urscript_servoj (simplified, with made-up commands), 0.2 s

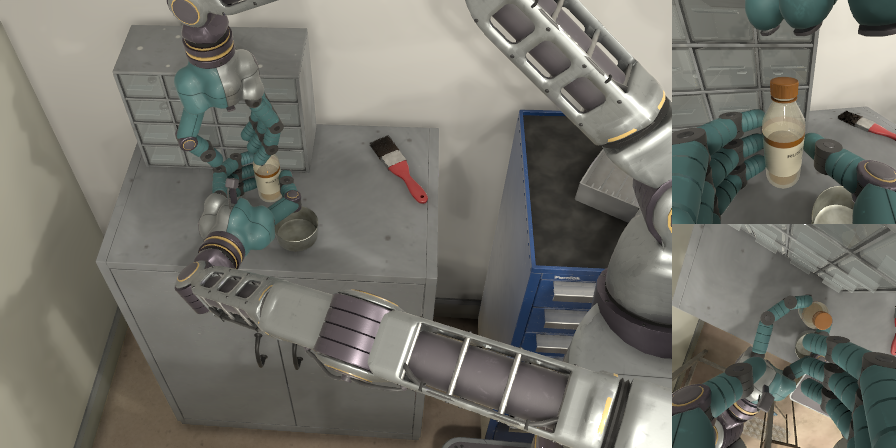R joints 1 42 -22 73 -6 62 135, 775 -448 260, -1 0 -100, -86 -50 1, 50, tips 0 -40 232, 37 38 234, 0 38 234, -37 38 234. L joints -16 100 5 36 66 61 -35, 743 -519 100, -15 -97 -20, -99 15 1, 51, tips 0 40 232, 37 -37 234, 0 -39 234, -37 -39 234. Torso joints 224. Camera 414 536 1317, 11 -61 -79, -99 -11 -5
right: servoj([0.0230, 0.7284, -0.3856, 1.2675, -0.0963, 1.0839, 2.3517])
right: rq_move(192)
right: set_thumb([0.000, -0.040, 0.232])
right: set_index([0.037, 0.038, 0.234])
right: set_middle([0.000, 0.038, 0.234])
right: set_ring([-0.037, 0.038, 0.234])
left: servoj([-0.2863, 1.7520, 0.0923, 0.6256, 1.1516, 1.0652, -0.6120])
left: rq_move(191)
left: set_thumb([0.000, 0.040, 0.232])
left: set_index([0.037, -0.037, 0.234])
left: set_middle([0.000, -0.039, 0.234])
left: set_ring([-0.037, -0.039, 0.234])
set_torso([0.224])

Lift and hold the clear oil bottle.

right: servoj([0.0255, 0.7421, -0.3915, 1.2871, -0.0862, 1.0434, 2.3729])
right: set_thumb([0.000, -0.040, 0.231])
left: servoj([-0.2345, 1.6938, 0.1177, 0.7432, 1.1790, 1.0144, -0.6878])
left: rq_move(210)
left: set_thumb([0.000, 0.025, 0.228])
left: set_index([0.037, -0.030, 0.233])
left: set_middle([0.000, -0.031, 0.232])
left: set_ring([-0.037, -0.031, 0.233])
